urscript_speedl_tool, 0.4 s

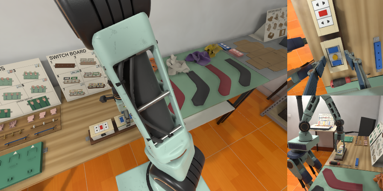R -99 609 373, 0 100 0, -42 0 91, 66. Base. Camera 688, 0 76 65, 100 0 0

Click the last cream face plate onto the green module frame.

speedl(in_tool([0.000, 0.000, 0.015, 0.00, 0.00, 0.00]), a=5)
rq_move(151)
set_base([0.000, 0.000, 0.000])
